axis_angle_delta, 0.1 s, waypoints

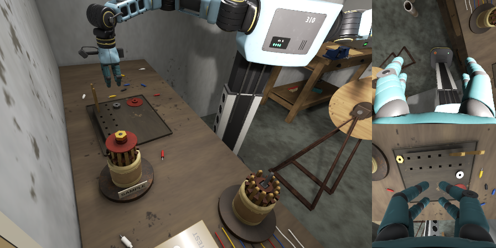R 146 -670 1036, 0 1 -100, -91 -41 -1, 17, tips 19 -17 131, 19 17 131, -19 17 131, -19 -17 131. L 421 150 1259, 0 0 -100, 0 -100 0, 112, tips 19 66 131, 19 -66 131, -19 -66 131, -19 66 131. Base. Camera 819 -469 1390, -76 13 -63, 7 99 11

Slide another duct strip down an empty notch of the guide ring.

right position: -4.5 -5.6 -0.6; rotation: -0.55 0.23 -0.80 1.0; gripper: 1.8; thumb: 0.0 0.0 0.0; index: 0.0 0.1 0.0; middle: 0.0 0.0 0.0; ring: 0.0 0.1 0.0
left position: 0.0 0.0 0.0; rotation: 0.48 0.88 0.06 0.3
base: 0.0 -0.1 0.0
